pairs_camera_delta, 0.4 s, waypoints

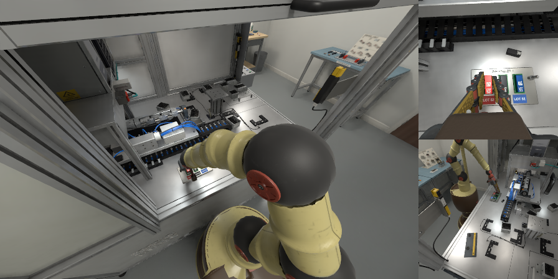R -133 156 827, -20 28 94, 89 -34 29, 19. Base. Camera 795, 0 -66 -75

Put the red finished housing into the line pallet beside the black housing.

position x=-1 y=+8 z=+8 rotation rx=+0.5 ry=+0.4 rz=+0.3 grip=-19 | base forward=+0 left=+0 turn_left=+0.0
